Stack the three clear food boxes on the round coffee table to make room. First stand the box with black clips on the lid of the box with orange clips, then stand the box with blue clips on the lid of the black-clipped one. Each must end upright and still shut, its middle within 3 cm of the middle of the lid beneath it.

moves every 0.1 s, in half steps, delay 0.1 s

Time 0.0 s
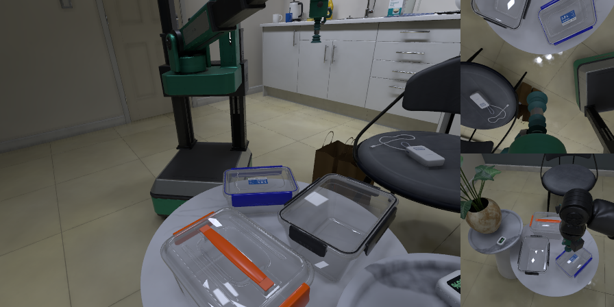C526 R555515423500600500402500519040e542474443

hold
R499508494
R500524482
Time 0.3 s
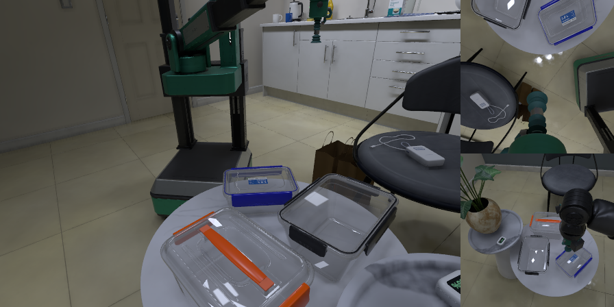C526 R555515423500600500402500519040e542474443

R502546464
R505564449
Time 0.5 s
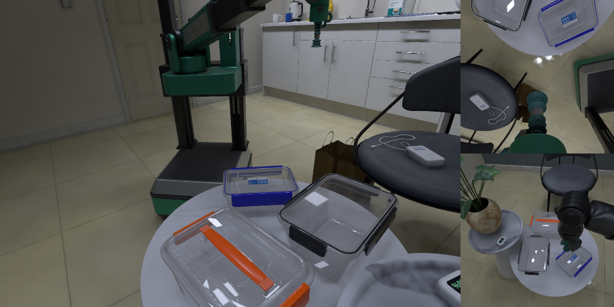C526 R555518420500600500402500519040e542476442

R504580437
R503588431
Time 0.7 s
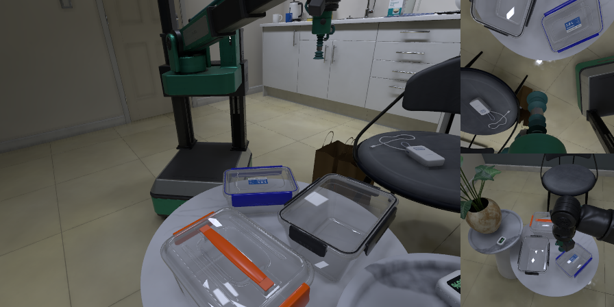C526 R555526415500600500402500519040e542481437

R503590429
R505592429
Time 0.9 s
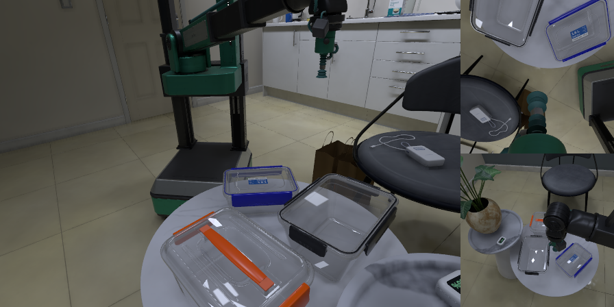C526 R555535407500600500402500519040e543489430

R505592429
R503594427
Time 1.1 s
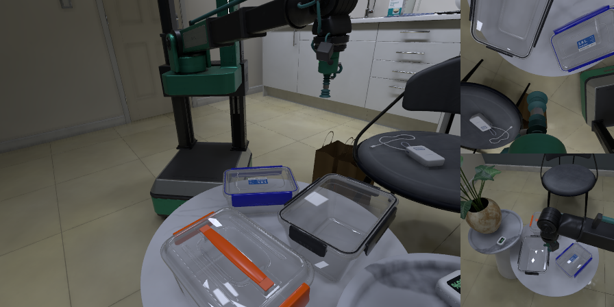C526 R556545400500600500402500519040e544497423

R503592429
R503592429
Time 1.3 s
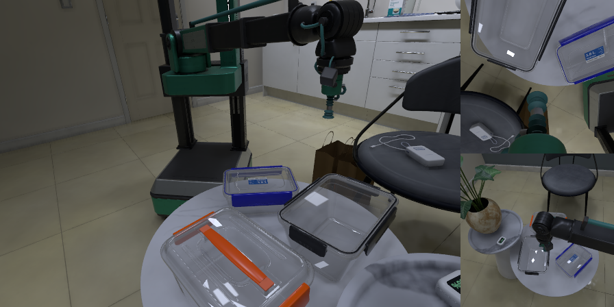C526 R556555392500600500402500519040e544506416

R505592431
R503596431
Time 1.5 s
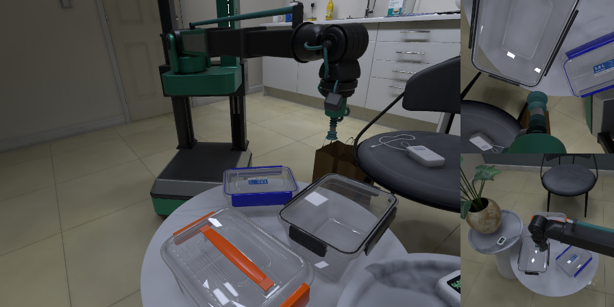C526 R557564385500600500402500519040e545514409

R504592435
R502582443
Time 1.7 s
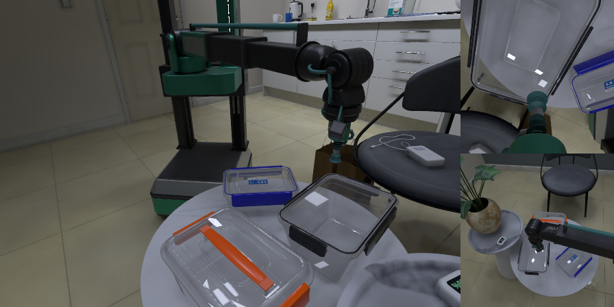C526 R557574378500600500402500519040e546523402

R502566456
R503550468
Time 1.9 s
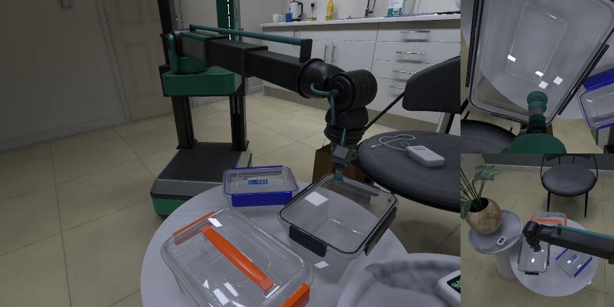C526 R558583372500600500402500519040e546531396

R500528484
R499512494
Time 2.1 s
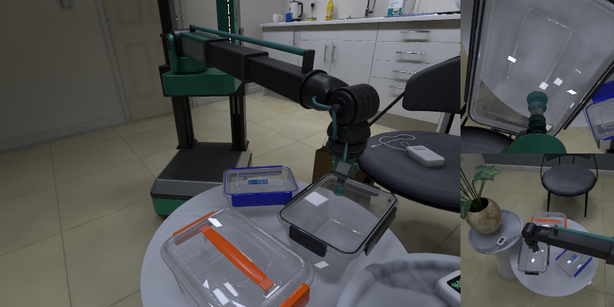C526 R558587369500600500402500519040e547536392

hold
hold
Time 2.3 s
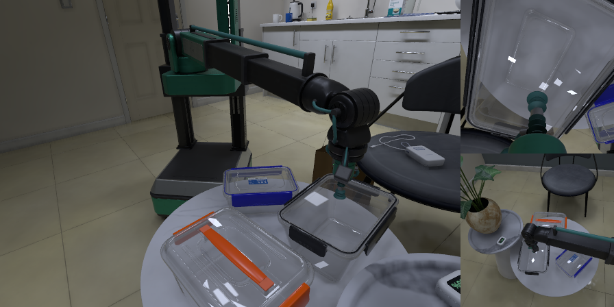C526 R558588369500600500402500519040e547537392

R500502500500500500460
R502514498
R502528496
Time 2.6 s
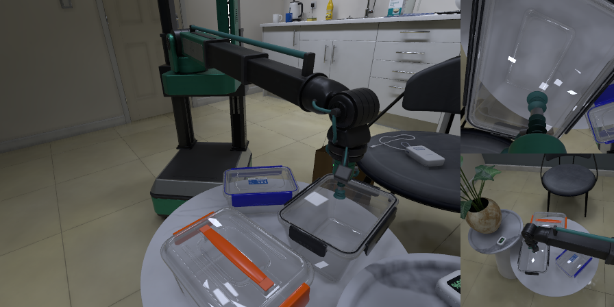C526 R558588369500600500402500519040e547538392

R502532496
R500528496
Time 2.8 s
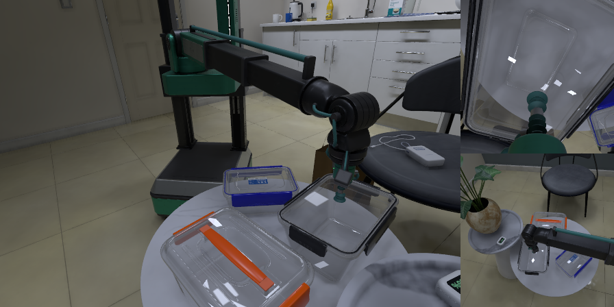C526 R558591369500600500402500519040e547540391

R500520498
R500514498
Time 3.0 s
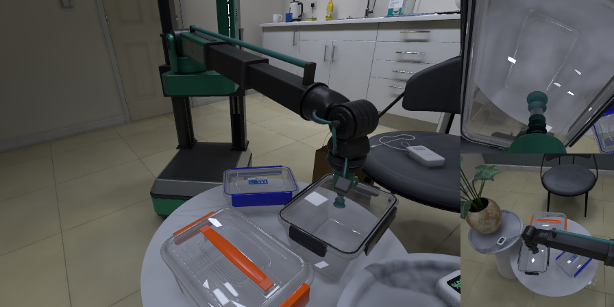C526 R558594368500600500402500519000e547543391

R500508500
hold
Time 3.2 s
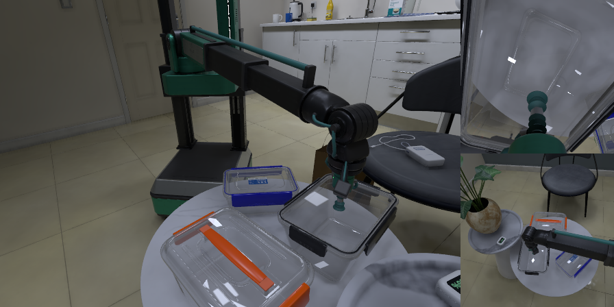C526 R558595368500600500402500519000e547544391

hold
R500490500
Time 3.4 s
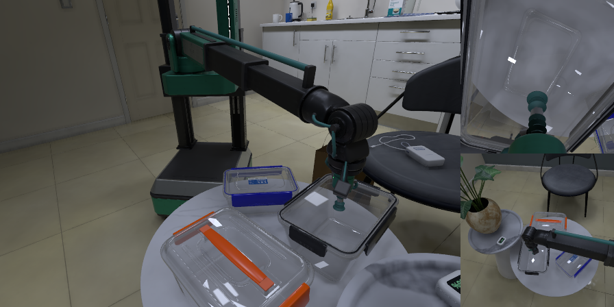C526 R558595368500600500402500519000e547544391

R500470500
R500440500
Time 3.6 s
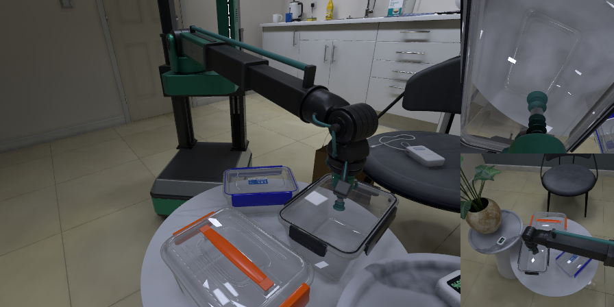C526 R558594368500600500402500519000e547544391

R500416500
R500400500
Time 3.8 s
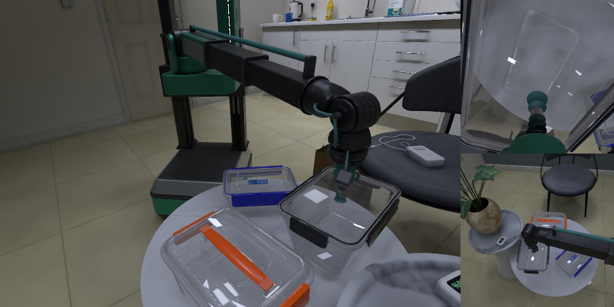C526 R558587368500600500402500519000e547539391

R498388500500498500500
R494400499500486500500
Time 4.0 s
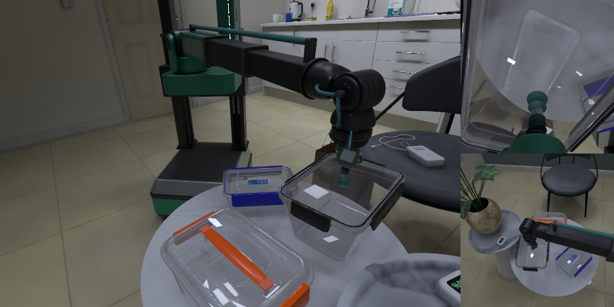C526 R558577368500600500402500519000e547530391

R489418495500472500500
R483430490500464500500
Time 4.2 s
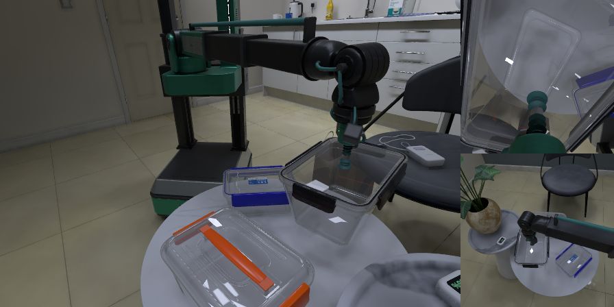C526 R557567368500600500401500512000e547521391

R475438486500462500500
R464446481500462500500
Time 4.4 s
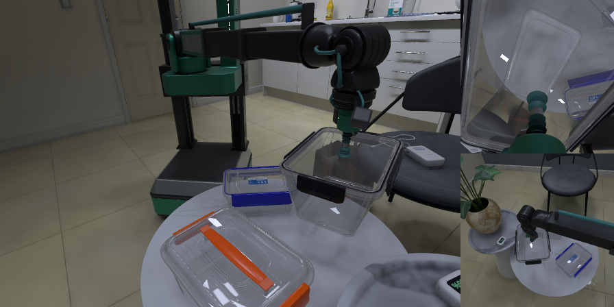C526 R555560367500600500400500499000e545514390

R458458478500462500500
R449466473500462500500
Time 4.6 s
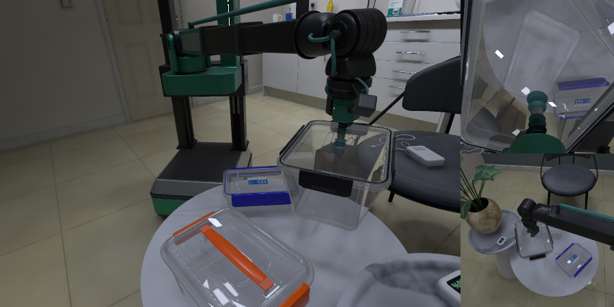C526 R551555365500600500401500485000e542509388

R445478471500462500500
R441488470500462500500
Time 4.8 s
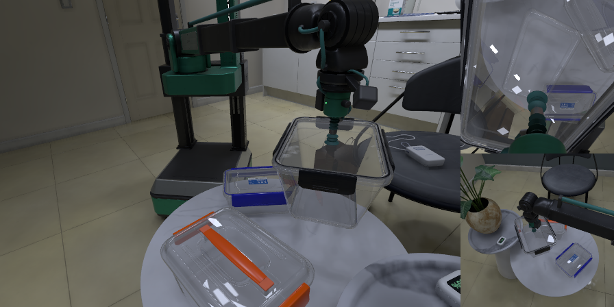C526 R546552362500600500404500472000e538506386

R441496470500462500500
R443500469500464500500
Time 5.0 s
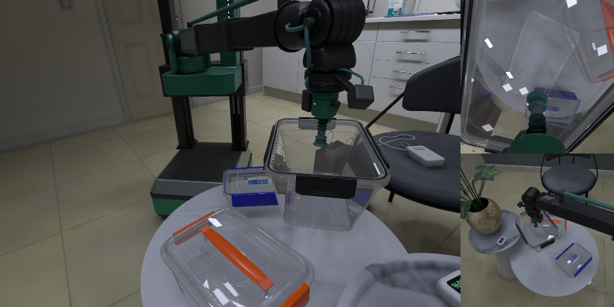C526 R540552359500600500409500459000e532505383

R443502469500462500500
R441502470498462500500
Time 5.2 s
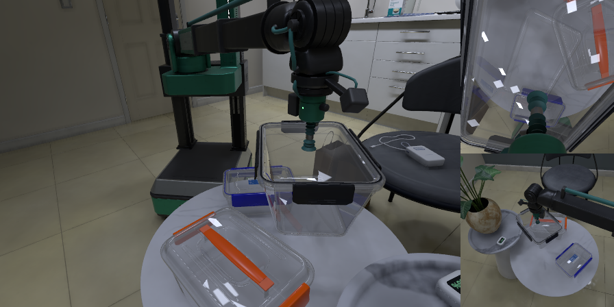C526 R534552356500600500415500447000e527505380

R441502470498462500500
R441502470500464500500
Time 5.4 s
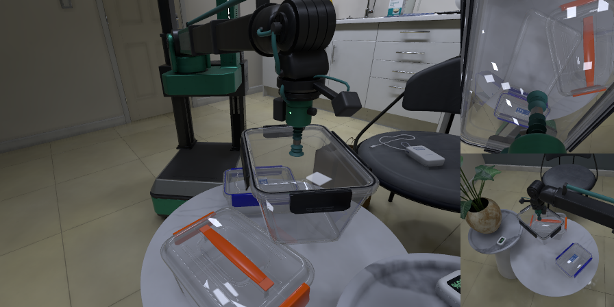C526 R528553352500600500424500435000e521506377

R443502471500464500500
R441502472500462500500
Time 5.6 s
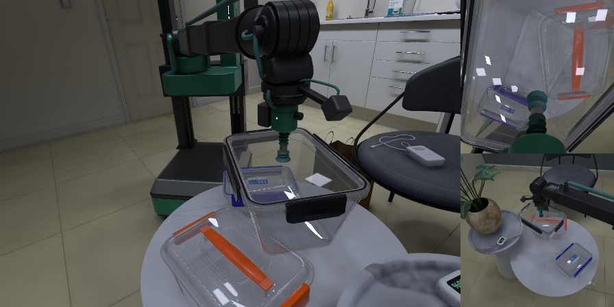C526 R522553349500600500433500426000e516506374

R441502470500462500500
R443506469500462502500
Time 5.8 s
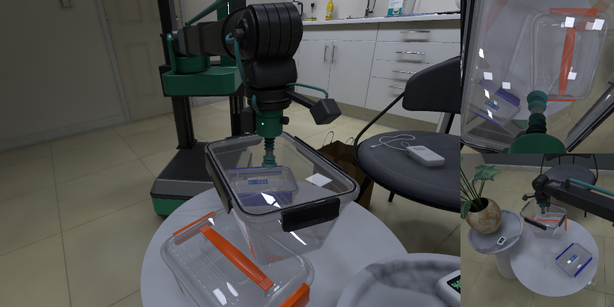C526 R516554346500600500444500417000e510507371

R443508469500462502500
R447510473500466500500
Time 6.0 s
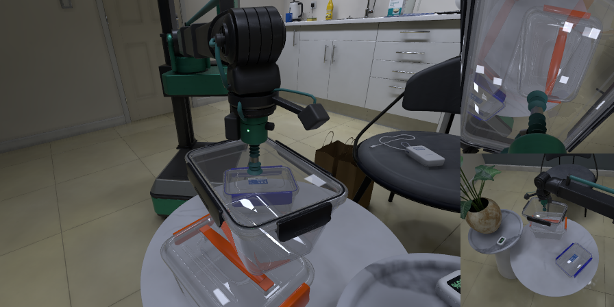C526 R511554344500600500453500412000e505507368

R453512476500470500500
R464514483500478500500
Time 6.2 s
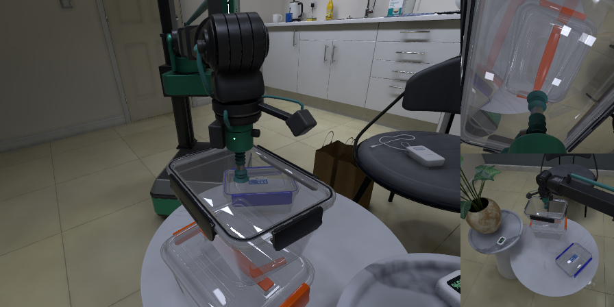C526 R504556340500600500467500405000e500509365

R477514488500486500500
R485508493
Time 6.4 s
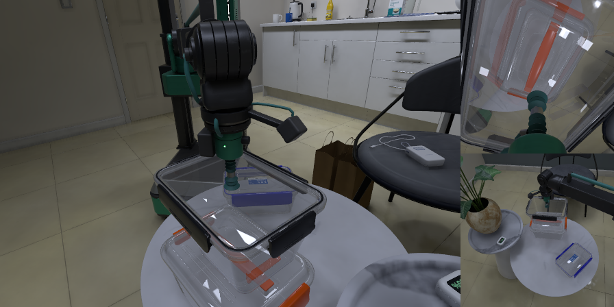C526 R501558339500600500474500403000e497510363

hold
hold
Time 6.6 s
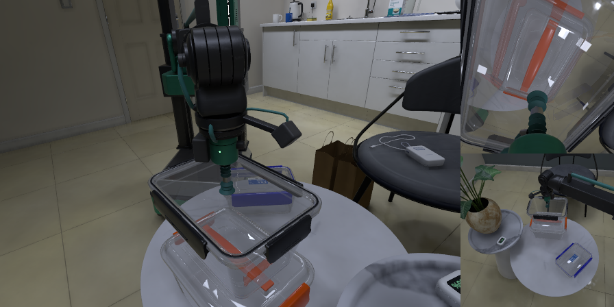C526 R500559338500600500476500403000e495511362

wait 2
R502506500500498500500
R502516502500496500500
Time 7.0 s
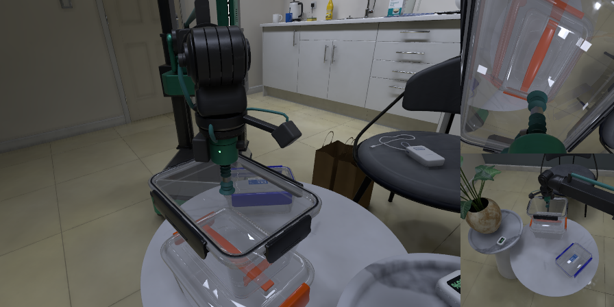C526 R500559338500600500476500403000e495511362

R502518502500496500500
R500512502
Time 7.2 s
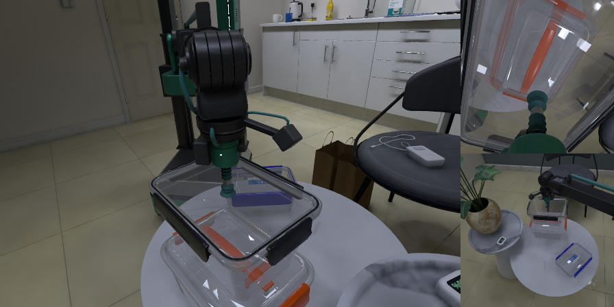C526 R500561338500600500477500403000e495513362

R500508502500498500500
R500506502
